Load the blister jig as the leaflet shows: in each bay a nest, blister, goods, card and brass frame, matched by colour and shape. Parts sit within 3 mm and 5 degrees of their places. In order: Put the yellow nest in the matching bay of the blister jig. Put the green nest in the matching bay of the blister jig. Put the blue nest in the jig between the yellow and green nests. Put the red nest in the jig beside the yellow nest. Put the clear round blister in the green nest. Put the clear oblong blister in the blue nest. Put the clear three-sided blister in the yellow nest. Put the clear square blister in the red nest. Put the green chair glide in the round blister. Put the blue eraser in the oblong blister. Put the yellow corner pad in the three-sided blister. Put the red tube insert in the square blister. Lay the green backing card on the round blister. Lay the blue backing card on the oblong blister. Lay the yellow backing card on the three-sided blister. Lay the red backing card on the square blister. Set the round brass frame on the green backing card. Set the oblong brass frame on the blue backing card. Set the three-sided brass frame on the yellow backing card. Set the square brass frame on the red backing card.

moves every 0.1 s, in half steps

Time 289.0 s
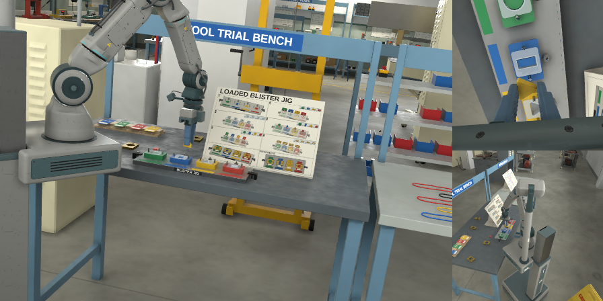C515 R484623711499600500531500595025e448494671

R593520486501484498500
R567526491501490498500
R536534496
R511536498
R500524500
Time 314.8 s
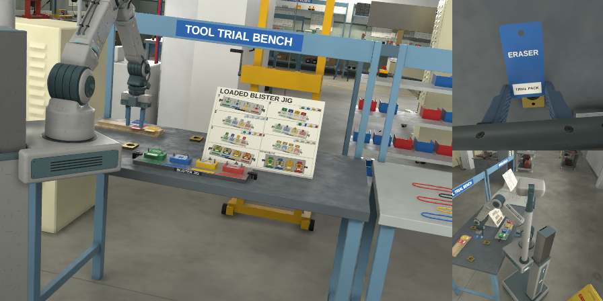C515 R426626766500600500597500478045e406501714

R578500399
R579500397
R580500395
R579502397
R578502399
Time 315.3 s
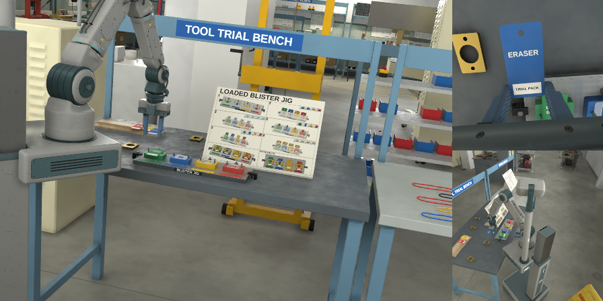C515 R447626739500600500597500478045e419493701

R578504399
R581506398
R579508397e548496452
R575510402e547502455
R566514414e547506460
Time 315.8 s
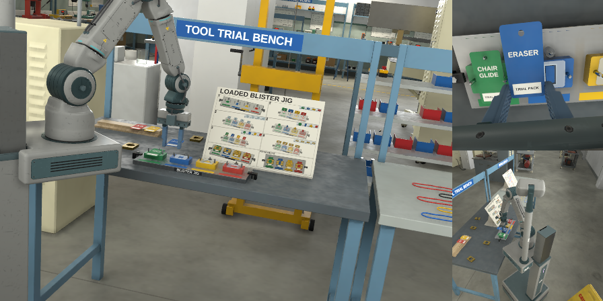C515 R468628712500600500597500478045e433492688

R549520437e542510473
R531524463e532514489
R513516483e518510498
Re504502500
hold
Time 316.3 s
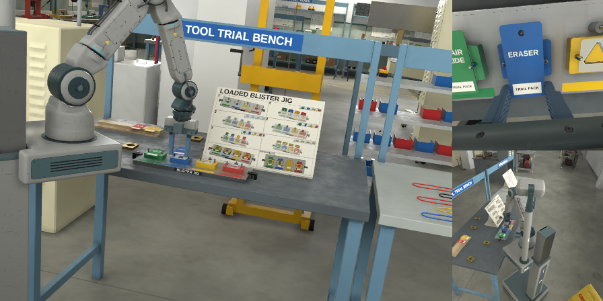C515 R473632705500600499597500478045e441494684

R500500500
hold
R500502500502502501500
R498502499502504501500
R499506497500504500500
R500510500
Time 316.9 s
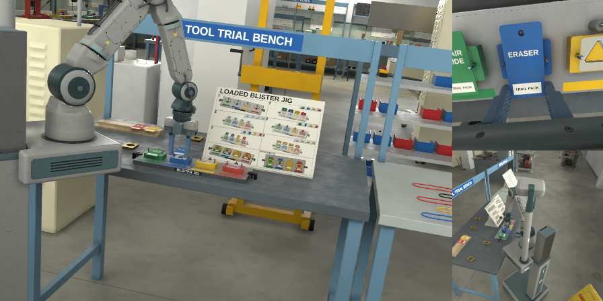C515 R473633704500600500597500476045e441494684

R500512500
R500514500
R500514500
R500514500
R500510500
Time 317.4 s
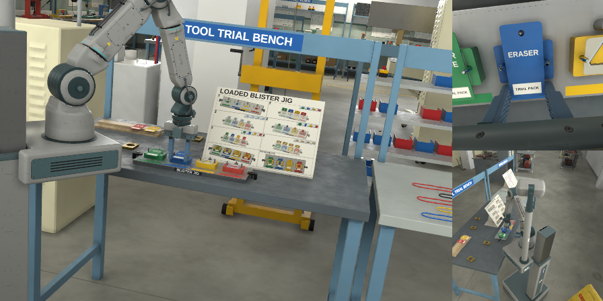C515 R473636704500600500597500475045e443497685

R500508500
hold
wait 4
R498500499
hold
hold
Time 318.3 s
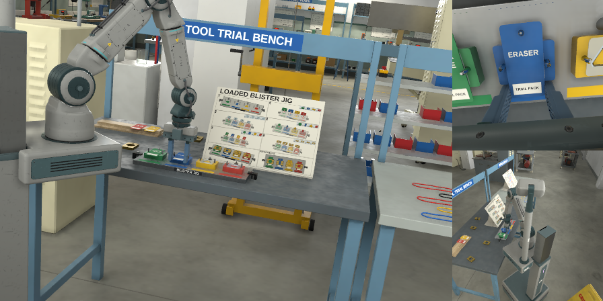C515 R473637704500600500597500475045e444498686

hold
R500500500500500500510
R500500500500500500508
hold
hold
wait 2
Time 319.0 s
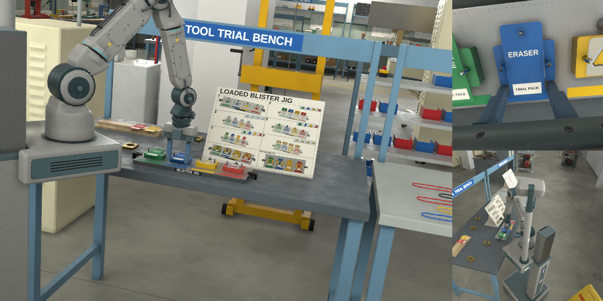C515 R473637704500600500597500475053e444498686

R500478500
R499456502
R494452517
R485464539500500500503
R475474572
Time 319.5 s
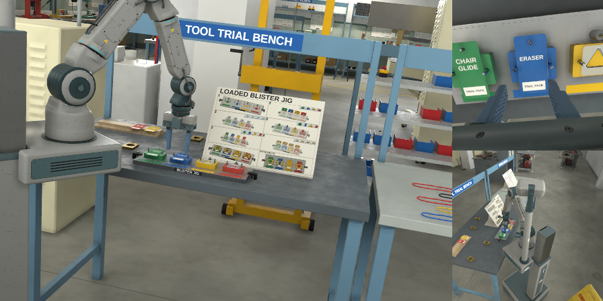C515 R471628710500600500597500475056e437492684

R464482596
R459488611
R457492616e460516562
R455494620
R455496620500498500500
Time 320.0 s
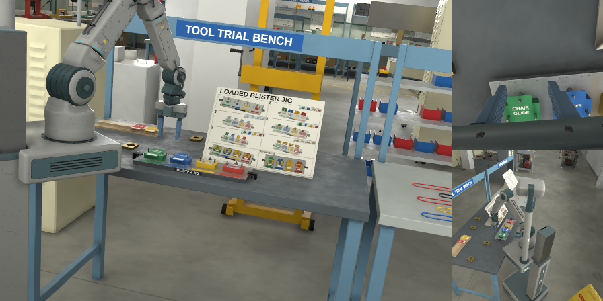C515 R459625741500600500597500475056e427495699

R456498618
R458500619
R458500619
R456500618
R456502618
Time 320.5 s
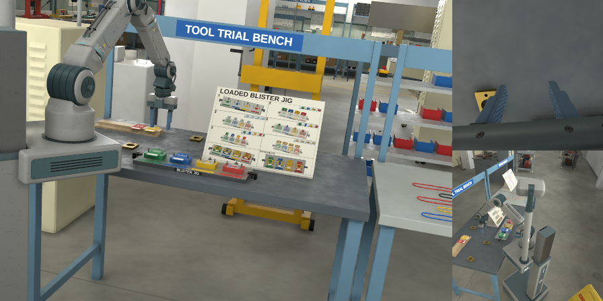C515 R448625773500600499597500476056e419505714

R458504619
R458506619
R458508617
R461512611
R465516600
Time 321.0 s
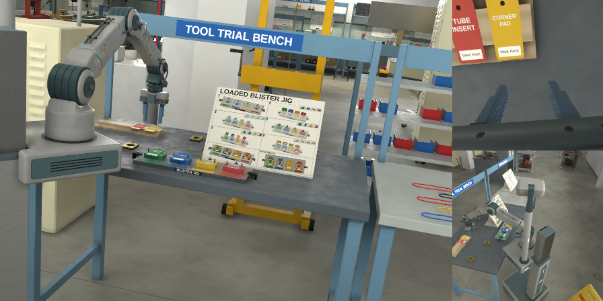C515 R436627804500600499597500476056e413524730

R473522573
R485524546
R494514521
hold
R500500500
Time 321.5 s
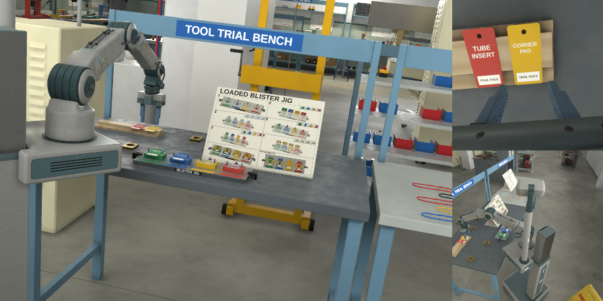C515 R433631813500600500597500477056e412536736

hold
R502504501
R502520501
R504540500500498500500
R503546499
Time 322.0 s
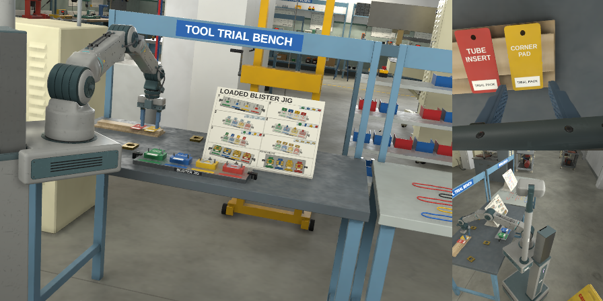C515 R434637813500600500597500477056e412539737

R503540499
R500522500
hold
hold
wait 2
R500500500500500500484
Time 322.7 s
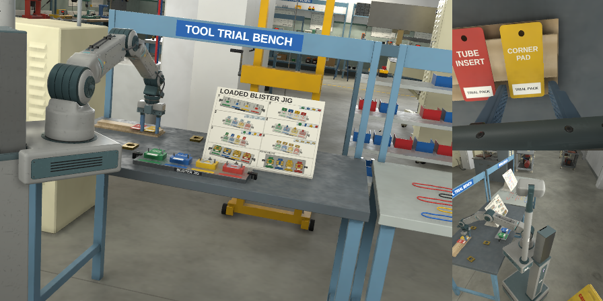C515 R434641813500600500597500477056e413542738

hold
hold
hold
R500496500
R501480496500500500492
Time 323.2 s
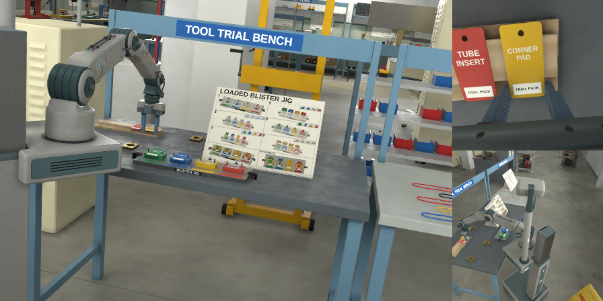C515 R434641813500600500597500477045e413542738

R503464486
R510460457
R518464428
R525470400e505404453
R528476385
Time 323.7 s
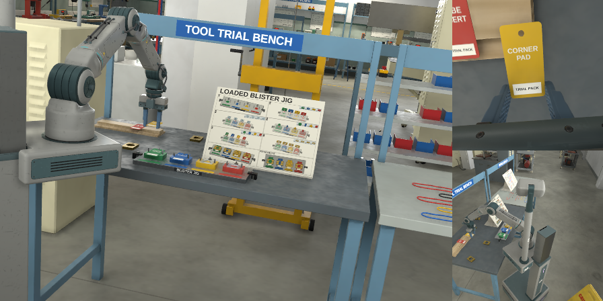C515 R438631795500600500597500477046e414524730

R530480379
R530484379
R534488380
R538490382
R546490383500500500504
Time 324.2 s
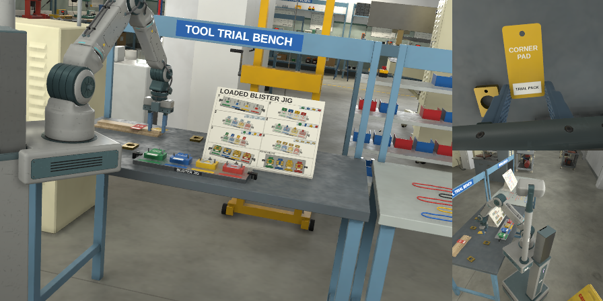C515 R447628763500600501597500477045e419504714

R552490385
R558492389
R563494393
R571496396
R576496398
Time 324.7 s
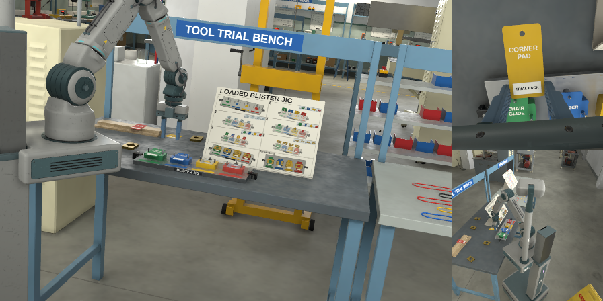C515 R464626734500600501597500477045e429495698

R581498402
R584500407
R586504408
R587506411
R584512414
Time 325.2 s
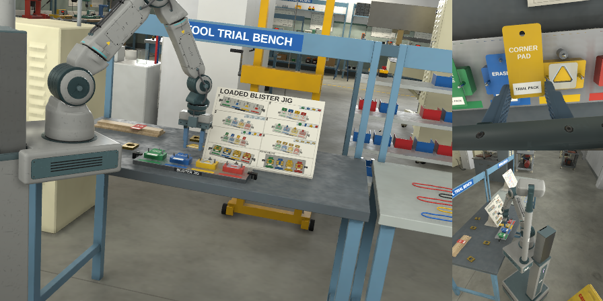C515 R487627709500600500597500477045e443495684

R574516423e546518468
R552524447
R530528471
R511520487
hold
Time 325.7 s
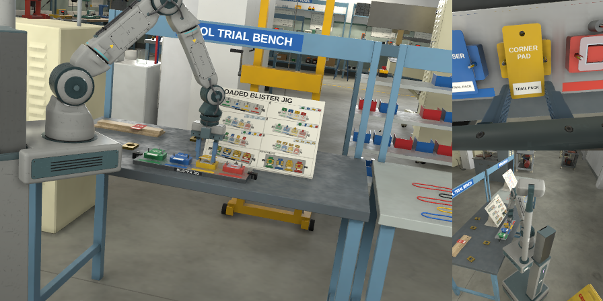C515 R497632699500600500597500477045e452500679

hold
hold
R501500503508500496500
R501500503516500491500
R500498500521500491500
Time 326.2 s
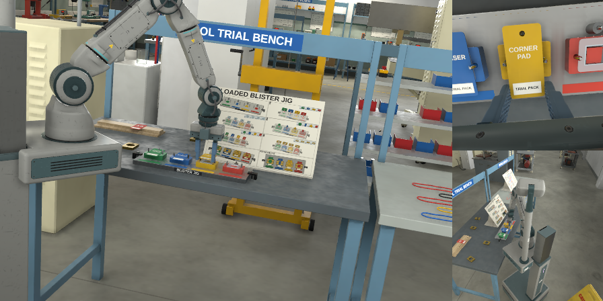C515 R497632699504600507597498477045e452499676

R499498502520500492500
R501504503513500494500
R500510500
R500512500
R500512500
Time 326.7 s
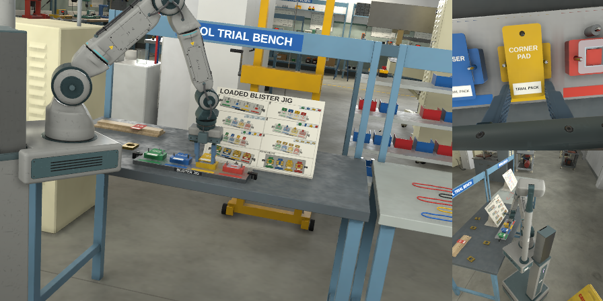C515 R497634699507599515597496477045e455499669

R500514500
R500516500
R500512500
R500508500
hold
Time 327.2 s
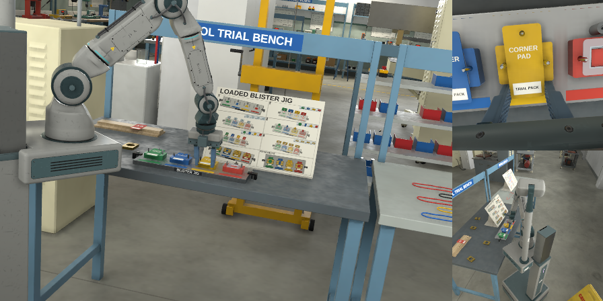C515 R497637699507599515597496477045e457501669

hold
hold
R500500500500500500510
R500500500500500500508
hold
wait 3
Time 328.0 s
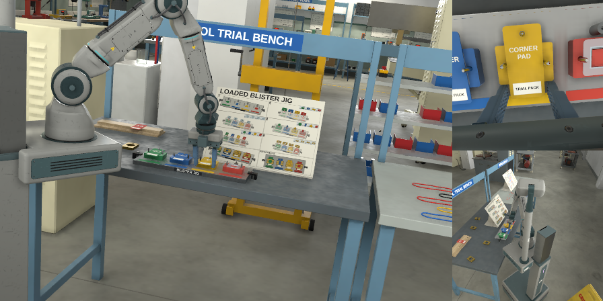C515 R497637699507599515597496477053e457501669

R500478500
R499458502
R488456515
R477466532500500500503
R460476560497500501500
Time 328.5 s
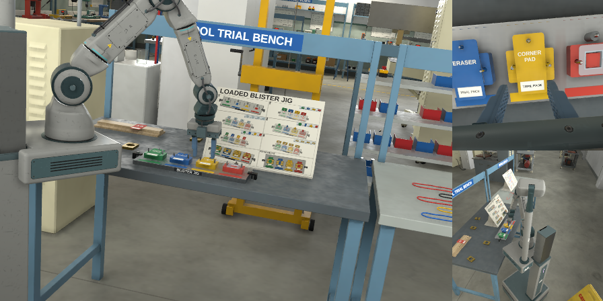C515 R495629702508599515597496477055e451496670

R443482583
R432486601497498501500
R429490604497500503500
R429494604495500502500
R429498604495500502500
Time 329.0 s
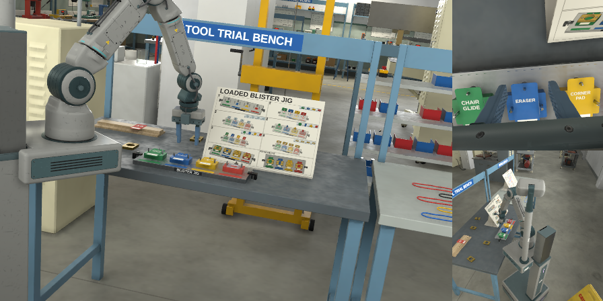C515 R478625728506599512597497477056e438494688

R429498604495500502500
R429498604497500503500
R428498606497500503500e444520564
R429500604495500502500e445524563
R427500605e450526558
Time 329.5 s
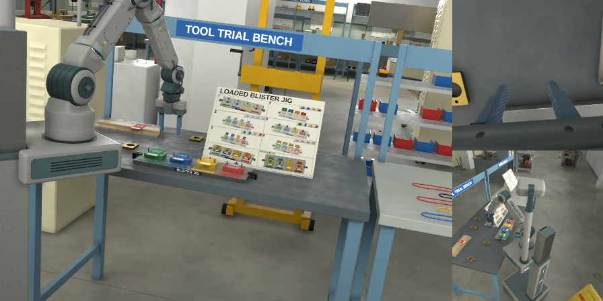C515 R459625756504600507597498477056e423499706

R429500604497500501500e456530556
R430500602497500503500e456536554
R429502604497498503500
R429502604497500503500
R431504604496500500500
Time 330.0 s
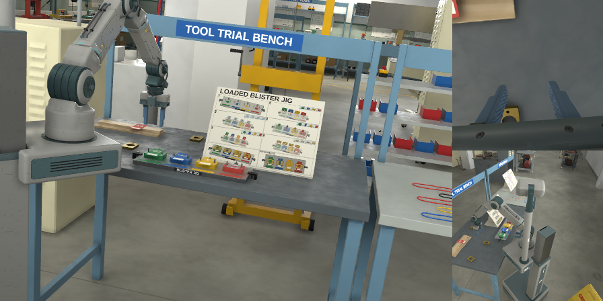C515 R439625785502600504597499477056e412510721

R431506604496500500500
R430508602497500503500
R434510597
R441514589499500502500
R456520567
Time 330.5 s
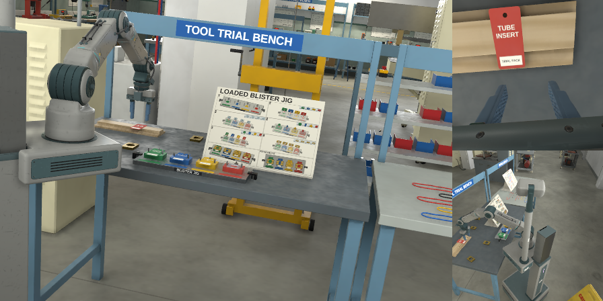C515 R421628811500600500597500477056e403529735

R471522543
R489512519
hold
R500498500500500500500
hold
hold
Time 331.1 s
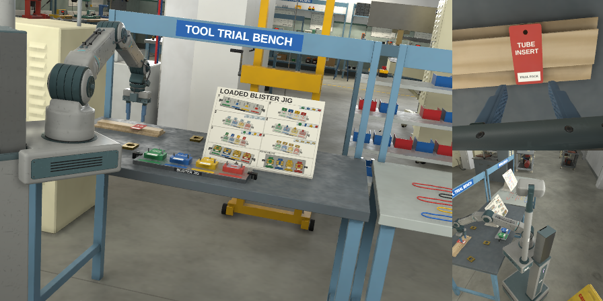C515 R417631817500600500597500478056e402537738

R504524500
R507546498
R504552500
R500540500
R501522498
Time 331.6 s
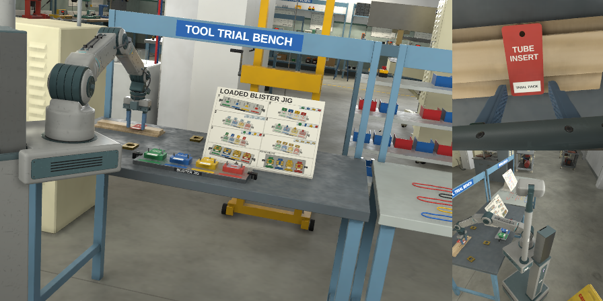C515 R418640817500600500597500478056e403543739

hold
hold
R500500500
R500500500500500500484
hold
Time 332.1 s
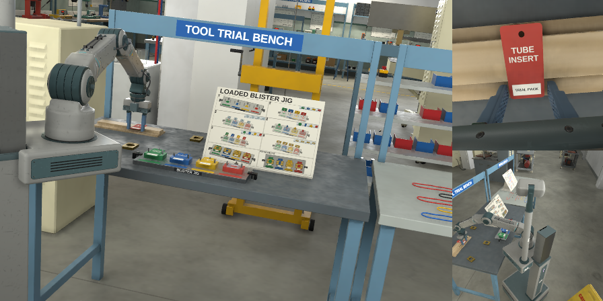C515 R418641817500600500597500478045e403543740

hold
hold
R500496500500500500492
R501482496
R507466488
R521460461
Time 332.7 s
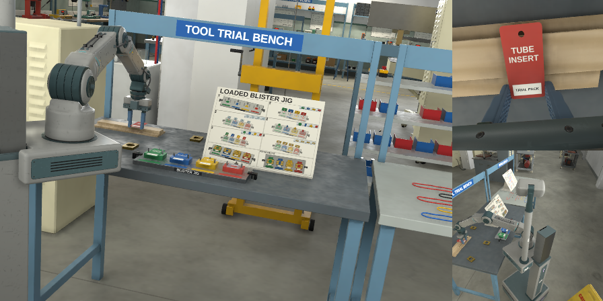C515 R419638816500600500597500478045e403539738

R535466430
R548472407
R554476394
R558482389
R559486388e526430448
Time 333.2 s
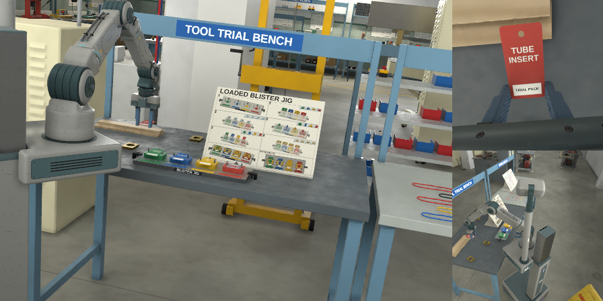C515 R431631792500600501597500477045e409516726

R559488388e528440448
R561488388e533446446
R565490390e537454446
R568490393e541460447
R571492396e542468450
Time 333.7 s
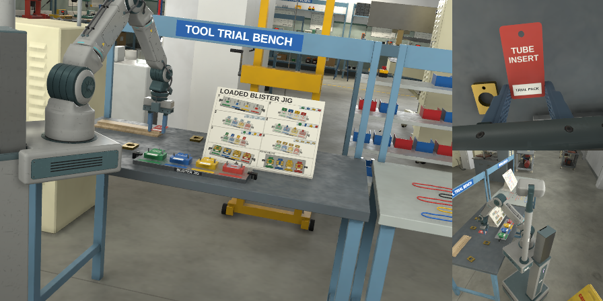C515 R448628762500600500597500477045e419502712

R576494398e544474450
R580494402e547480449
R583494405e549484450
R586496406500500500500e550490452
R589498410
